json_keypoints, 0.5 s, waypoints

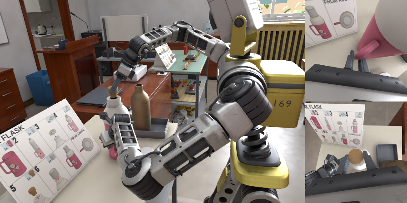R 532 -93 1113, 56 15 -82, 25 -97 0, 42. L 529 5 891, 46 -41 -79, -66 -75 0, 14. Base. Camera 126 748 1441, 25 -88 -40, -97 -25 -6
{"right": {"points": [464.7, -110.0, 1211.1, 523.7, -62.7, 1113.0, 539.5, -122.6, 1113.1]}, "left": {"points": [472.9, 54.5, 985.5, 517.4, -7.2, 891.2, 539.6, 18.0, 891.1]}, "base": [0.0, 0.0, 0.000]}

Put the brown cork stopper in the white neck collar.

{"right": {"points": [465.5, -110.9, 1182.3, 526.2, -68.2, 1084.4, 539.4, -118.4, 1084.5]}, "left": {"points": [472.9, 54.5, 986.2, 521.7, -2.1, 891.7, 535.0, 13.1, 891.7]}}
